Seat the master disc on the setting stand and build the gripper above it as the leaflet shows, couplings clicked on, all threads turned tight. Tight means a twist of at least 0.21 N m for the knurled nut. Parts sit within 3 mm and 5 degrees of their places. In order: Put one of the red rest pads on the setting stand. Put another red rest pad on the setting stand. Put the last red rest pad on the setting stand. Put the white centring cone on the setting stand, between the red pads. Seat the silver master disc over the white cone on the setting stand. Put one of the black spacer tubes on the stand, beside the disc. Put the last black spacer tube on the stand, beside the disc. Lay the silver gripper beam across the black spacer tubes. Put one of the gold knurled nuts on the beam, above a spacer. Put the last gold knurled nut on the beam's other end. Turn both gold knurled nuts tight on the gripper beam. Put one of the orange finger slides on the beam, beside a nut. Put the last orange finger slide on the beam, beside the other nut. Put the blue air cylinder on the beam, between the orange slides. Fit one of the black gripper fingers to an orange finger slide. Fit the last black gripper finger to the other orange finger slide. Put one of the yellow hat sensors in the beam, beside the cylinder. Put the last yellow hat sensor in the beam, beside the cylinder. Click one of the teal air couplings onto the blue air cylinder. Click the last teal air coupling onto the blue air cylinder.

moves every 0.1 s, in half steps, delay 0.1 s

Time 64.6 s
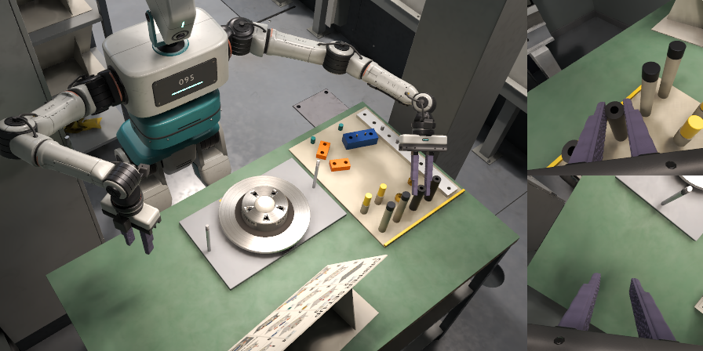C552 R431804430500600500590500457044e364744464 L623828493500564423400500500025e563784589

L494450500500502500500
L476438497e505470526
L454426496500504500500e506464544
L428434495
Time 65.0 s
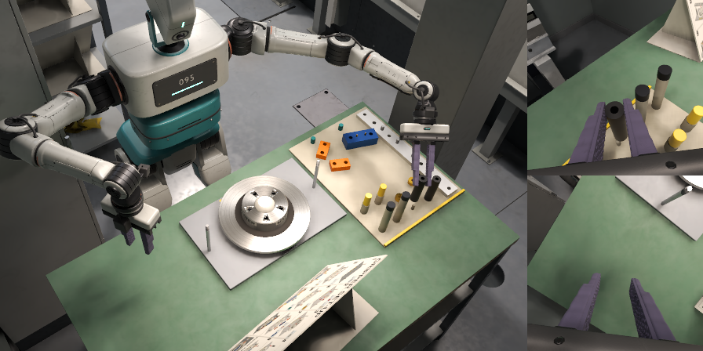C552 R431804429500600500590500457044e364744464 L620816492499564424400500501025e564778592

L406454494500504500500
L394472492498506502500
L390482493498506502500
L390486493
